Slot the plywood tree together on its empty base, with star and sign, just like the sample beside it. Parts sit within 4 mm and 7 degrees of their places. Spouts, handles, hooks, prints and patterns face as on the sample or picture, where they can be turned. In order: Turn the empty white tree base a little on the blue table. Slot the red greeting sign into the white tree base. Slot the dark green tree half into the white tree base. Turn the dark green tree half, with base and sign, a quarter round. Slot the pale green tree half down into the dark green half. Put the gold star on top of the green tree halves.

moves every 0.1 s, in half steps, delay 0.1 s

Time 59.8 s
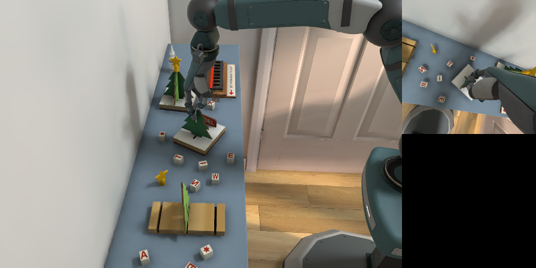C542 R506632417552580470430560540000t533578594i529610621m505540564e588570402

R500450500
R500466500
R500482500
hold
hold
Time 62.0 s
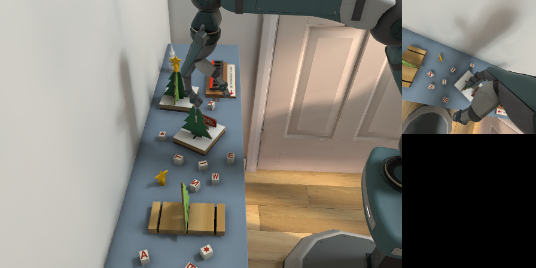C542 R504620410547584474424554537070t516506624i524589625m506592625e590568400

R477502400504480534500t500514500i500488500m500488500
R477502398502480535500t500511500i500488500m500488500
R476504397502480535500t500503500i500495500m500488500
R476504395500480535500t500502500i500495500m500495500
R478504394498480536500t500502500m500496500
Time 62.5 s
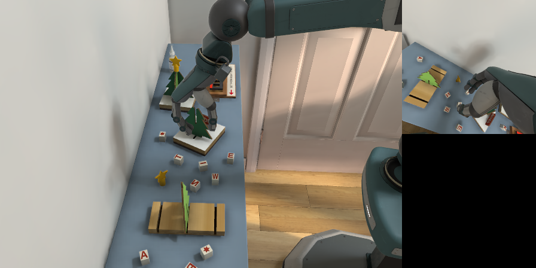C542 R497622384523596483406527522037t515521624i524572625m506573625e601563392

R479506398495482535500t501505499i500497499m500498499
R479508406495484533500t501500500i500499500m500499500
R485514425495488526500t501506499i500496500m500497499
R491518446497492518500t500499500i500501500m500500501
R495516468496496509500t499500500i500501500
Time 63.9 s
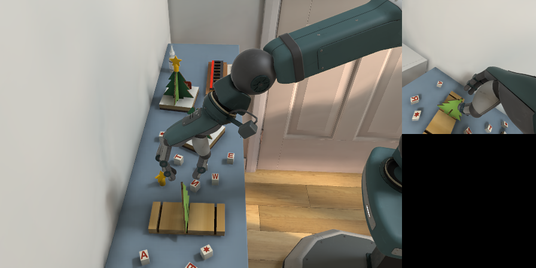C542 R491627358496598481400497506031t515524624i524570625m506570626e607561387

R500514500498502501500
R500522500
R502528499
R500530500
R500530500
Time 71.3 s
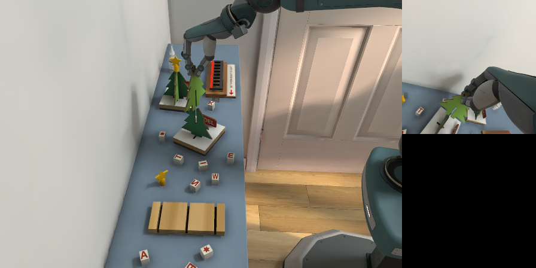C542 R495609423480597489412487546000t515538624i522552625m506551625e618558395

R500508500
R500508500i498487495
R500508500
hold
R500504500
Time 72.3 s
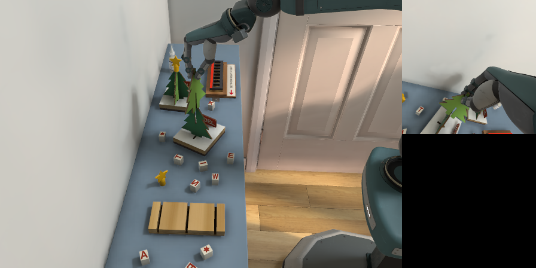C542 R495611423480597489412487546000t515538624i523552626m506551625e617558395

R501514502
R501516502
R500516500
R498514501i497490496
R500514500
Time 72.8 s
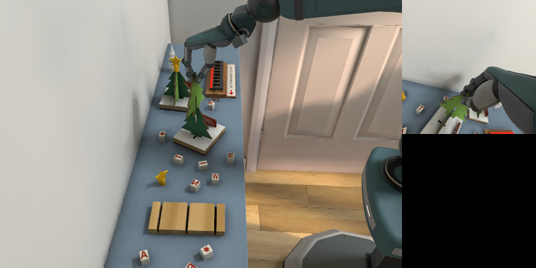C542 R495614423480597489412487547000t515538624i525551626m507551625e617558395

R500514500
R500514500
R500516500
R500516500
R501514502
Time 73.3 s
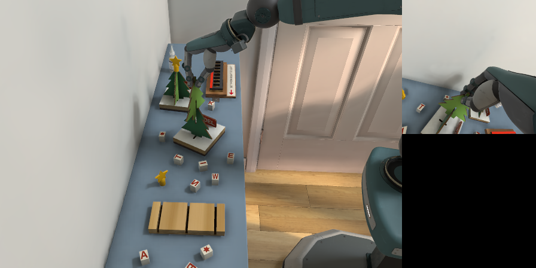C542 R495617423480597489412487546000t515538624i525552626m507551625e617558395

R499514502
R498516501
R500516500
R500516500
R500514500
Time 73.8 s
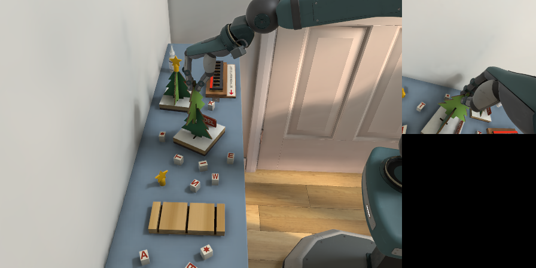C542 R495620423480597489412487547000t515538624i525552626m507551625e616559396

R500514500t502525489i496489495
R500512500
R500512500
R500514500
R500514500
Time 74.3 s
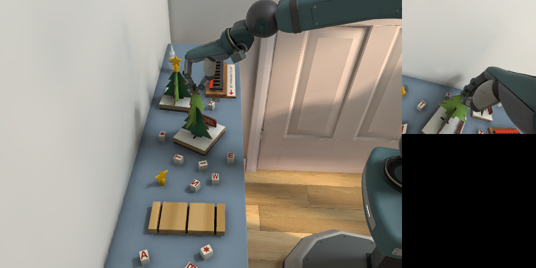C542 R495622423480597489412487547000t515538624i524552625m507551625e616559396

R500514500
R500514500
R500516500
R501518502
R501516502
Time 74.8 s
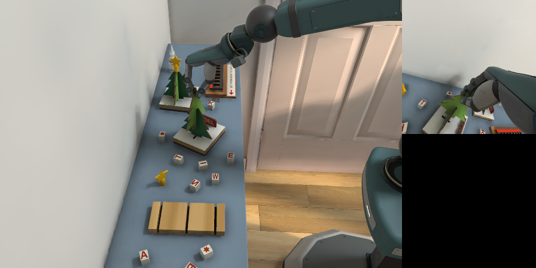C542 R495625423480597489412487547000t515538624i524552625m507551625e616559396

R500516500
R500514500
R500514500502498499500
R500514500
R500516500
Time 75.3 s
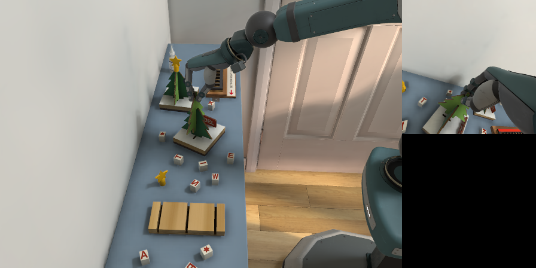C542 R495628423480597490412487546000t515538624i524552625m507551625e615559396

R500516500
R500516500
R500514500t503525489i496488495m498487493
R500512500
hold
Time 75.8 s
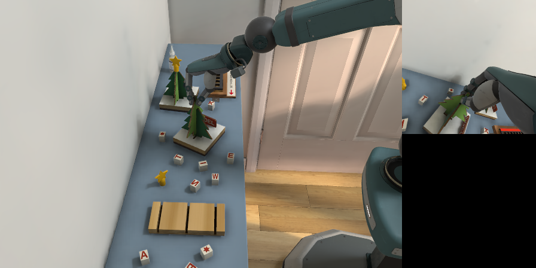C542 R495631423480597490412487546000t516538624i524552626m508551625e614559396

Ri497487494m496485491
hold
hold
R501504504496504499500i496489495m498487492
R504506505493508498500
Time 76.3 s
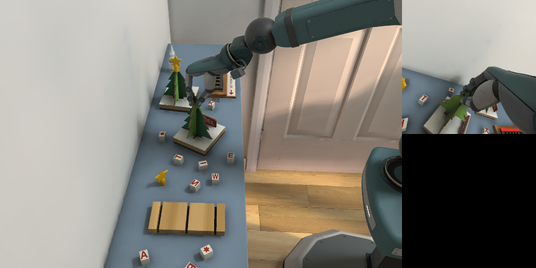C542 R495632423480597489412487546000t516538624i526551625m506551625e614559396

R501510504
R500512500498502499500
R500512500
R500512500
R500512500500500500500
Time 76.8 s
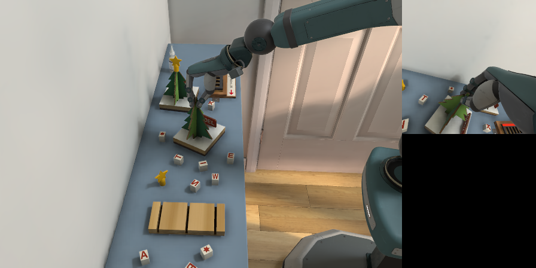C542 R495633424480597487414489550000t516538624i526551625m507551625e613559397

R500512500
R500512500
hold
hold
R498500501500500500500
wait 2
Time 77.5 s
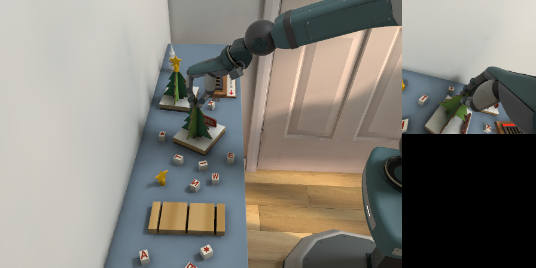C542 R495633424480597487414489550000t516538624i526551625m507551625e613559397

hold
R500502500t503523490i496490496m498488494
Rt501511496i498496498m499495497
Rt500499500i500501500m501500500
Rt500497500i500502500m501502500
Rt500496500i501504500m501504500
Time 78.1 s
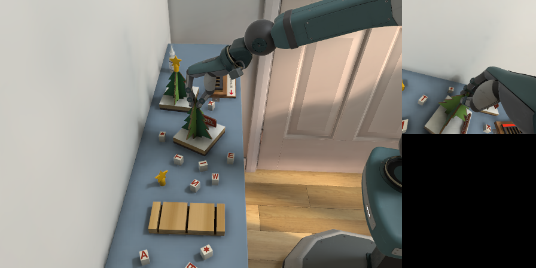C542 R495633424480597487414488550000t516537624i525552625m506552625e613559397

Rt499488500i501516500m500515500
Rt499485500i499516500m500518500
Rt499491501m500513500
Ri498505500
Rt500501500
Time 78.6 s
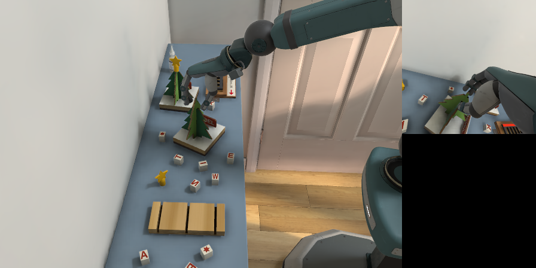C542 R495633424480597487414489550031t515523624i525568625m507569625e613559397

hold
R500498500
R502492499
R502476499
R502458499
R504454499503496495500
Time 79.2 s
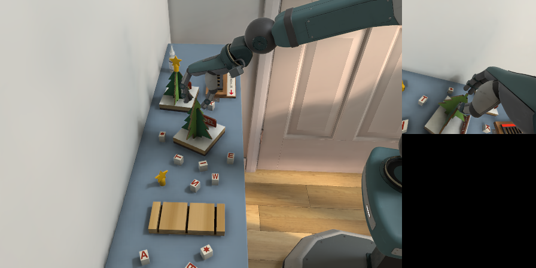C542 R495631424480597487414488550031t515524624i524570625m507570625e614559396

R508460500507488490500
R514476498514480483500
R520490496519472478500
R518500497517472479500
R512504499512480484500
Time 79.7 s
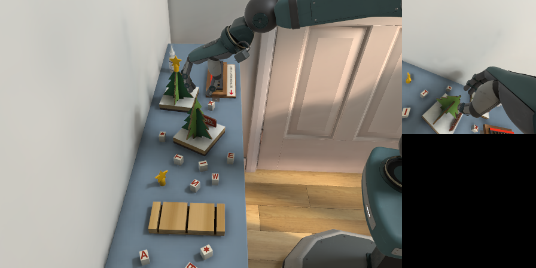C542 R499623424492600495407495536031t515524624i524570626m507570625e615559396

R506502500506490492500
hold
hold
hold
hold
R500508500
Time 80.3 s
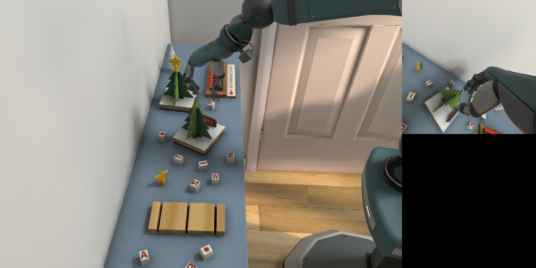C542 R501623424500600500404500527031t515524624i524570626m507570625e614559396

R500514500
R500514500
R502512499
R502512499
R500514500
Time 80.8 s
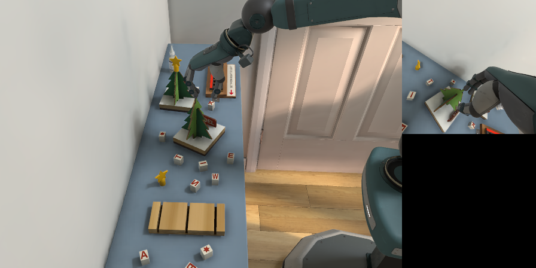C542 R501626424500600500404500527031t515524624i524570625m507570625e614559396

R500518500
R501522502
R502526501i500502501
R501528504
R501532504i500505502
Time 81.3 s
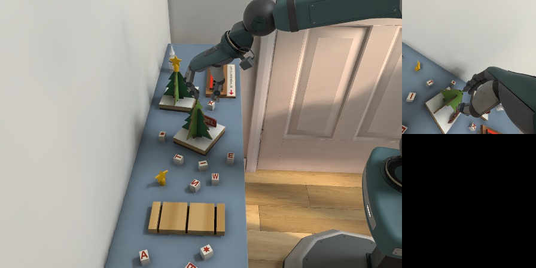C542 R501626423498600500404498527029t515524624i524566624m507570625e614559396

R502534506i500507502
Ri500509503
Ri500511503
Ri501513504
Ri501514504
Ri501516504
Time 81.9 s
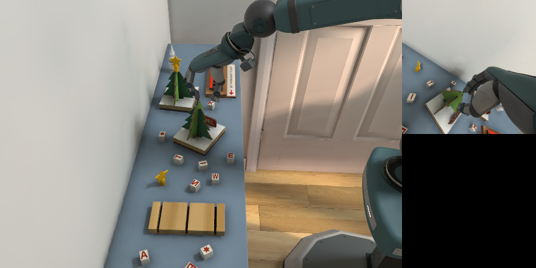C542 R501627423497600500404497527028t515524624i523564623m507570625e615559396

Ri502516503
Ri502516503
hold
R503532510i500503501
R505532509498500494500i499498501
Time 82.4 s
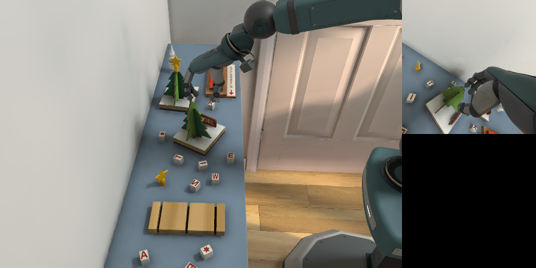C542 R501627423496600500404496527037t515524624i525581626m507570625e615559396

R505532509499502496500i499495501
R505534509498500492500i498493500
R503536510499500488500i498491500
R502518506i499492499
R503520503500498492500i500494500
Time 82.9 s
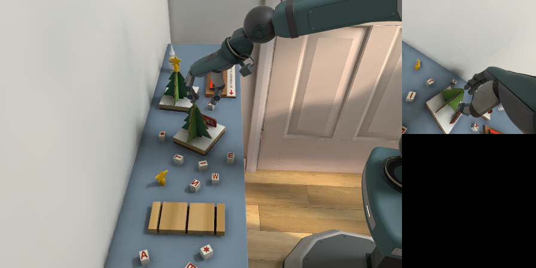C542 R501630424497600500404497528033t515524624i523573626m507570625e614559396

hold
hold
hold
R501516504499500496500i501502500
R501514504499500498500i501503500
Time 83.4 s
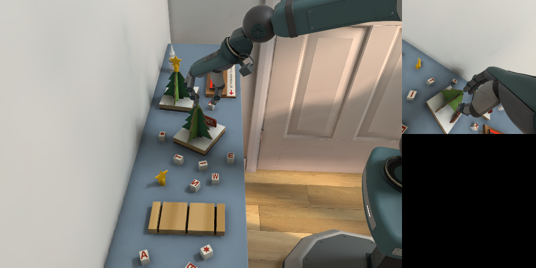C542 R501630424498600500404498527030t515524624i523567625m507570625e614559396

R503510503i501504500
R502506501499500496500i501505501
R501502502498500494500
R501500502
R501496502i500503501
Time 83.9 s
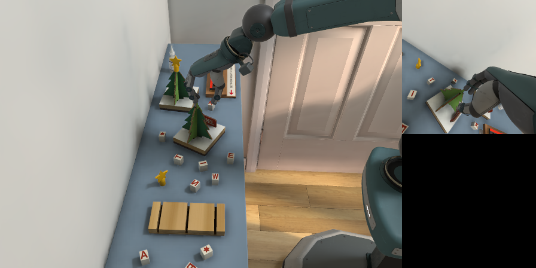C542 R501630424499600500404499527031t515524624i524570625m507570625e614559396

R501492502
R501486502i499500500
R500484500i500498499
R500488500
hold
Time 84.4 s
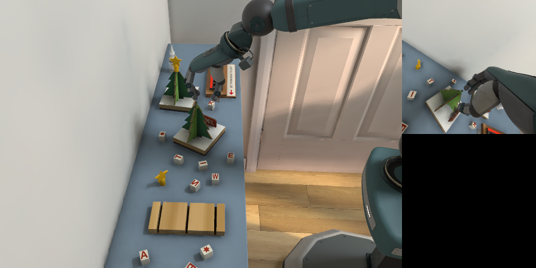C542 R501627424500600500404500527032t515524624i524571625m507570625e614559396

hold
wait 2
R500496500
R500492500
hold
R500498500
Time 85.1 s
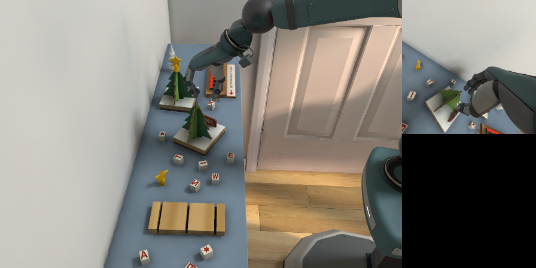C542 R501626424500600500404500527031t515524624i524570625m507570625e614559396

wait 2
Rt500499501i500502501m499499500
Rt500491502i499510503m499492496
Rt500479502i497522502m498481479
Rt500470499i495527499m499475460
Rt500473497i494524496m501483458
Ri494514496m501495475
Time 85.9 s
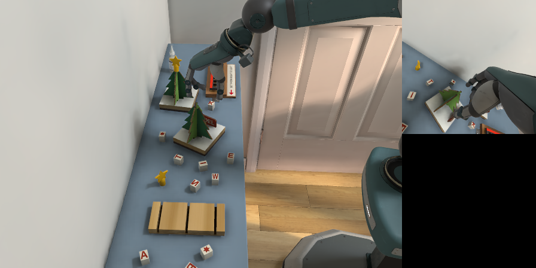C542 R501626424500600500404500527051t515505626i521591628m505550603e614559396

Rm501498491
Rm500500495
hold
hold
R497502497496506499500t500503501i499495502
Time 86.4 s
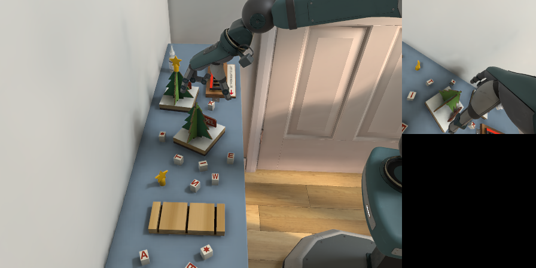C542 R501626424500600500404500527071t515488623i516605624m506544575e614559396

R494504493489512499500t500511501i499482502
R488508489482522497500
R484512482474530495500t500512500i500489500
R481514478469538494500t500511500i500492500
R480516475467542495500t500512500i500497500
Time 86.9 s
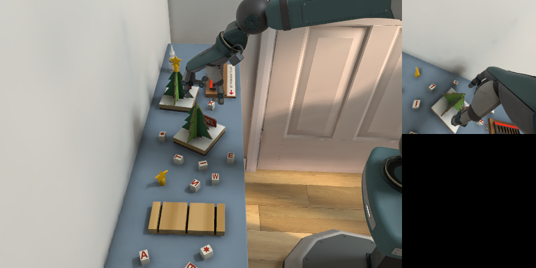C542 R499627421501599487409507542051t515500624i515588626m506544574e611560397

R480516473469544492500t500506500i500497500
R482518472469546492500t500504500i500498500
R482516474471546492500t500504500i500497500
R482516472472546491500i500497500
R482518472474546491500t501503500i501497500
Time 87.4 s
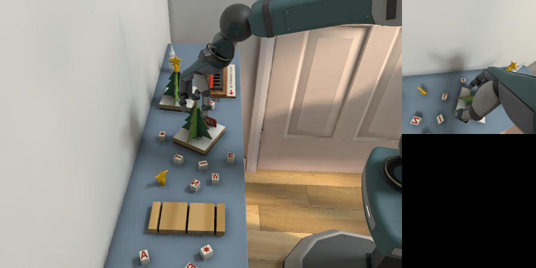C542 R494631413496591459435529570037t515511624i515582626m506544574e603562398

R482518472476546488500t501515498i502485498m500500497
R481516470478546488500t500504499i500495499m500500499
R481516470478548490500t499497500i499503500m500500501
R483516470480548489500
R482516468482548489500t500495501
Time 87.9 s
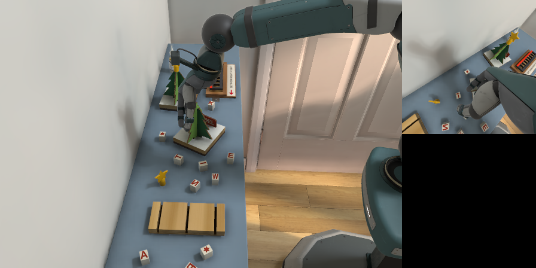C542 R488636404483581444473551582026t515518624i515575625m506544573e595565397

R480516468484548488500
R482516468485548485500
R483516470487548485500
R482516468490548486500
R482516466492548486500
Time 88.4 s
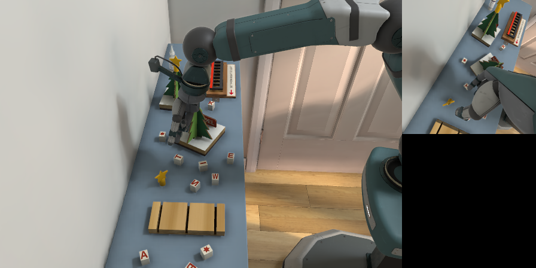C542 R482640396466576445518563576033t515513625i515580626m506544575e586570395

R482514466494546485500
R482516468496546487500
R483518471497542488500
R488520479499532490500
R492522486500520494500
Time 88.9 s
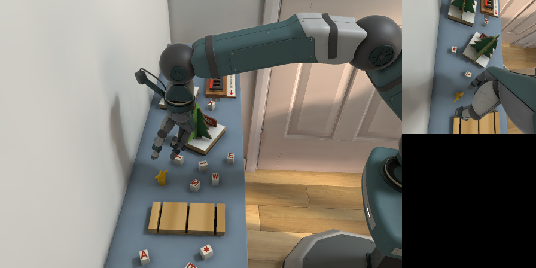C542 R477644387455578458555562556033t515513625i515580626m506544575e576577391

R496518493499510498500
R499512498
hold
hold
hold
